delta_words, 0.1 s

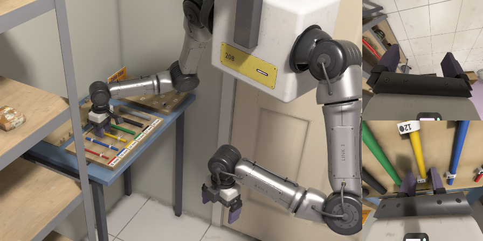R -291 1071 1469, -1 100 0, -47 0 -88, 35. L 132 971 960, 0 100 0, 66 0 -75, 94. Base. Camera 1903, 1 57 82, 100 -2 0

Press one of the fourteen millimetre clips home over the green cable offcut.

R right 0 tipaway 0 L right 0 B500500500
